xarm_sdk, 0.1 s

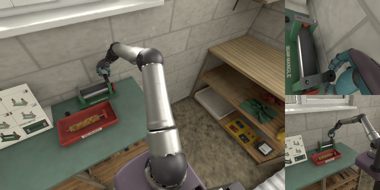R 750 13 158, 0 0 -100, 64 77 0, 32, tips 15 23 124, 23 70 125, 6 70 125, -10 40 65, -22 39 59. Base. Camera 11 117 803, 55 -30 -78, -47 -88 0
arm.set_servo_cartesian([749.6, 12.6, 158.5, 179.9, 0.2, 140.1])
arm.set_gripper_position(282)
arm.move_thumb(15.0, 23.2, 124.0)
arm.move_index(23.2, 69.7, 125.2)
arm.move_middle(6.5, 70.5, 125.4)
arm.move_ring(-9.9, 39.8, 64.8)
arm.move_little(-21.6, 39.2, 58.6)
base.move(0.0, 0.0, 0.0)

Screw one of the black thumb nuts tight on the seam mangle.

arm.set_servo_cartesian([749.9, 13.2, 158.6, 179.9, 0.1, 139.6])
arm.set_gripper_position(211)
arm.move_thumb(15.0, 27.0, 124.0)
arm.move_index(24.2, 65.7, 125.2)
arm.move_middle(6.5, 65.5, 125.4)
arm.move_ring(-9.9, 39.8, 64.9)
arm.move_little(-21.5, 39.3, 58.9)
base.move(0.1, 0.1, 0.0)
